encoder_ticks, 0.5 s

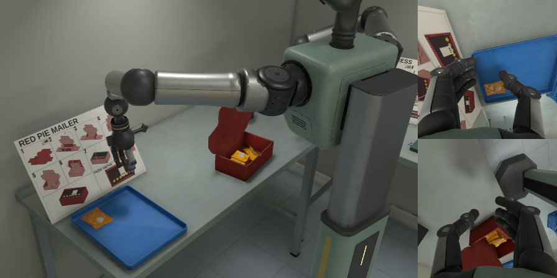R joints 99 53 -119 115 -67 5 -18, 419 -256 134, -13 10 -99, -97 21 15, 30, tips 0 -25 145, 23 23 147, 0 23 146, -23 23 147. L joints 105 66 -125 88 -70 12 108, 484 482 145, -6 -7 -100, -100 6 5, 41, tips 0 30 145, 23 -28 146, 0 -29 146, -23 -29 147. Torso joints 815. Base. Camera -718 1028 1051, 69 -51 -52, -58 -81 2
3172,2654,694,3361,1291,2104,1849,30,0,-25,145,23,23,147,0,23,146,-23,23,147,3239,2801,626,3047,1249,2181,3272,41,0,30,145,23,-28,146,0,-29,146,-23,-29,147,815,0,0,2048

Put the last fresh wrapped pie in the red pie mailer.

3172,2653,694,3360,1291,2104,1848,30,0,-26,145,23,23,147,0,23,147,-23,22,146,3157,2881,613,2897,1334,2169,3239,42,0,31,145,23,-29,146,0,-29,146,-23,-29,147,816,0,0,2048
